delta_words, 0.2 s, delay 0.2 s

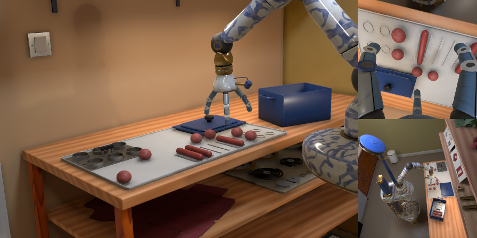R 155 395 1601, 7 99 8, -91 10 -40, 142, tips 0 -88 144, 76 44 144, -76 43 143. Base. Camera 505, -1 25 97, 100 4 0

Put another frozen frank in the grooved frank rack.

R left 64 down 21 near 68 ccw 13 tipright 4t500500500i500500500m500500500 B500500500
